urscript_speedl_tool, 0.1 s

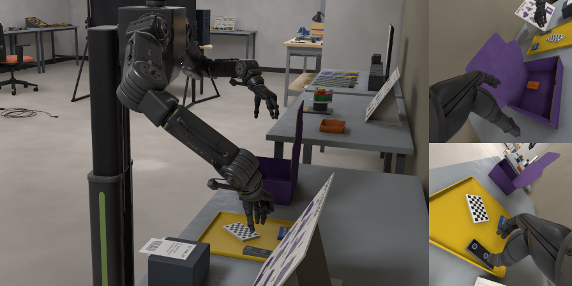R 117 549 1214, 12 99 -6, 42 0 91, 41, tips 13 12 105, 20 66 106, 5 66 105, -8 34 56, -18 33 50. L 192 410 1841, 11 98 -15, -59 18 79, 81, tips 13 11 103, 20 -89 104, 5 -89 105, -8 -34 55, -18 -33 50. Base. Camera 1458, 1 27 96, 100 -2 0

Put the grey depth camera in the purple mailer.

speedl(in_tool([0.021, 0.004, 0.082, 0.00, 0.00, 0.00]), a=5) # right
rq_move(125) # right
set_thumb([0.000, 0.000, 0.000]) # right
set_index([0.000, 0.000, 0.000]) # right
set_middle([0.000, 0.000, 0.000]) # right
set_ring([0.000, 0.000, 0.000]) # right
set_little([0.000, 0.000, 0.000]) # right
speedl(in_tool([0.000, 0.000, 0.000, 0.00, 0.00, 0.00]), a=5) # left
rq_move(0) # left
set_thumb([0.000, 0.000, 0.000]) # left
set_index([0.000, 0.000, 0.000]) # left
set_middle([0.000, 0.000, 0.000]) # left
set_ring([0.000, 0.000, 0.000]) # left
set_little([0.000, 0.000, 0.000]) # left
set_base([0.000, 0.000, 0.00])
